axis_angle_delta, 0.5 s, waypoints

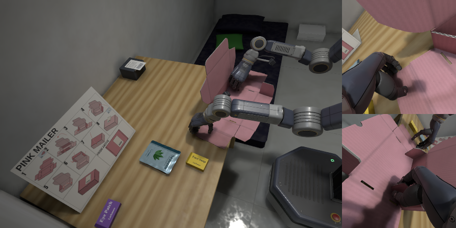R 570 -121 800, 24 -3 -97, 21 98 2, 0, tips 19 41 123, 21 54 126, 5 47 123, -11 45 119, -26 47 109. L 658 196 798, -13 2 -99, -98 17 13, 45, tips 15 -17 124, 21 -77 125, 4 -77 125, -12 -77 121, -28 -79 109. Base. Camera 474 750 1613, 34 -56 -76, -91 -38 -14

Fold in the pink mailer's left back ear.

right position: -0.5 -0.9 -1.2; rotation: -0.07 0.26 0.96 7.3; gripper: 0.0; thumb: 0.1 3.4 -1.9; index: -0.2 -2.4 -1.2; middle: 0.0 -0.6 -0.3; ring: 0.0 0.0 0.0; little: -0.1 0.1 0.0
left position: -4.1 1.0 -0.5; rotation: -0.01 0.10 0.99 6.8; gripper: 4.4; thumb: 0.0 0.0 0.0; index: -0.1 0.2 0.1; middle: 0.0 0.1 0.0; ring: 0.0 0.0 0.0; little: 0.0 0.0 0.0
base: 0.0 0.0 0.0
